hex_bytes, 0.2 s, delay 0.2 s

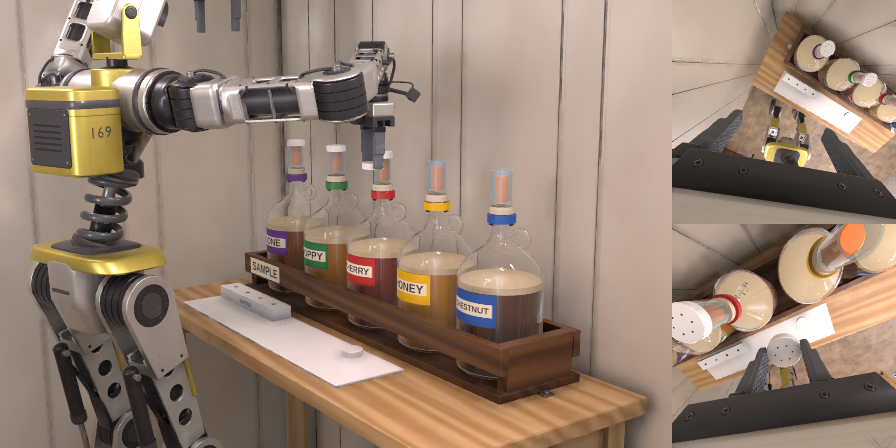R 72 203 1791, 0 100 0, 37 0 -93, 44. L -280 -82 2163, -1 100 0, 77 0 -64, 110. Base. Camera 589, 0 18 98, 100 1 0

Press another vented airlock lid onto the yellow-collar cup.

98B972772800800800AFA800800800800800800000800800800
